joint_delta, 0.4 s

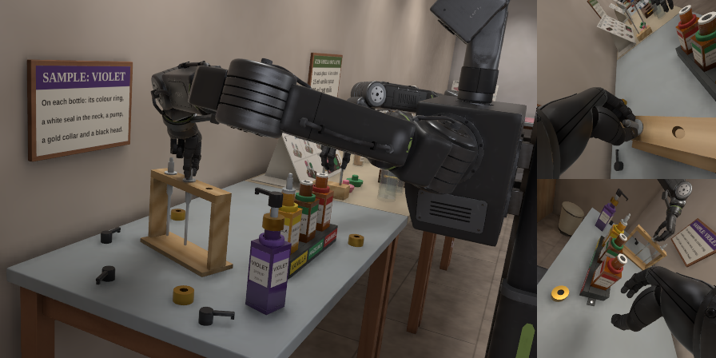R joints 110 82 -101 136 106 -58 -14, 364 -197 971, 0 0 -100, 41 91 0, 37, tips 13 15 104, 20 64 105, 5 64 105, -9 34 56, -18 33 50. L joints 111 48 -111 90 126 -55 -38, 555 167 982, 0 0 -100, -36 93 0, 8, tips 13 -27 105, 20 -48 105, 5 -46 105, -8 -33 55, -18 -32 50. Torso joints 645. Base. Camera -52 1079 1249, 41 -88 -24, -89 -44 9

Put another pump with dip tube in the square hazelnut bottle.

R501500500500501499500501t500500500i500501499r500500500l500500500 L547489525473523435516492t501490497i499505498m500505498r500500497l501500497 B500500500
